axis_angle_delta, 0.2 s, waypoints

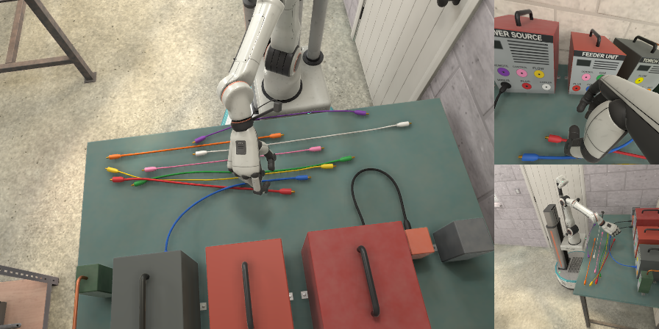R 546 -122 942, 18 40 -90, 92 -39 1, 19, tips 24 38 154, 24 95 157, 9 62 105, -14 57 93, -31 55 84. Base. Camera 963 -173 2021, -40 -1 -92, 13 99 -7

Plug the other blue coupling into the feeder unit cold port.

position: -2.0 4.2 -2.8; rotation: 0.01 0.06 1.00 8.5; gripper: 1.9; thumb: 0.0 0.0 0.0; index: 0.0 0.0 0.0; middle: 0.0 0.0 0.0; ring: 0.0 0.0 0.0; little: 0.1 0.0 0.0
base: 0.0 0.0 0.0
